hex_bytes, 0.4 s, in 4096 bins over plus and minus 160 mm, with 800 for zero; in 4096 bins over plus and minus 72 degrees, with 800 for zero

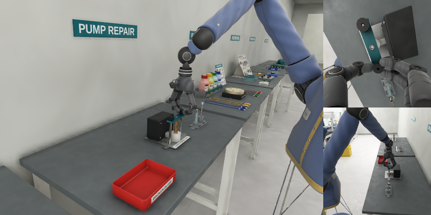R 112 340 967, 0 100 0, -58 0 82, 13, tips 0 -19 158, 15 15 159, -15 17 160. Camera 1289, 1 31 95, 100 -4 0

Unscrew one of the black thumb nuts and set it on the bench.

7F57FA7F48018006B9D9380077E80A80088480D80087F809
